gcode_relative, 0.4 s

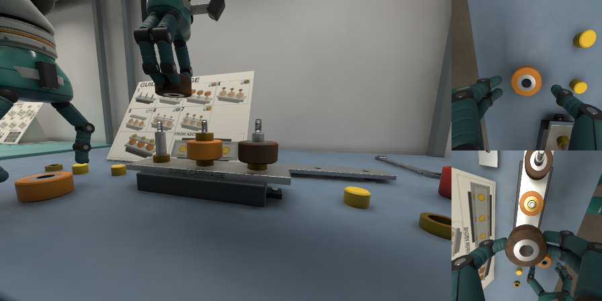R 428 183 162, 0 -1 -100, -98 -19 0, 50, tips 0 -36 135, 12 30 131, -12 32 132. L 333 348 52, 0 0 -100, 100 2 0, 80, tips 0 49 145, 12 -48 147, -12 -48 147. Base. Camera 182 26 101, 95 27 -14, 28 -96 0

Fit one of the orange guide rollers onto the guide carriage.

T1 G91 G1 X5.7 Y-88.9 Z-10.0 A0.1 B0.2 C13.1 S34.9
T2 G91 G1 X0.0 Y0.0 Z0.0 A0.0 B0.0 C0.0 S79.5
